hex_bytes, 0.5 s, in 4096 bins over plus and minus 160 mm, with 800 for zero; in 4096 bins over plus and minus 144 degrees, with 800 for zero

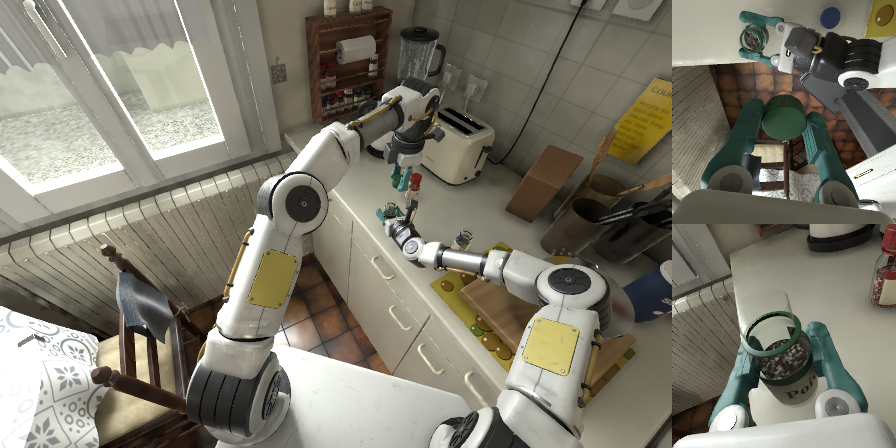R 160 625 586, -26 22 94, 96 0 26, 38. L 153 434 514, 0 100 0, 21 0 -98, 33. Camera 693, 0 76 65, 100 0 0

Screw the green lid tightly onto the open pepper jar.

77688A5887F18048039949A17E4C907FE7FC7FFFFF
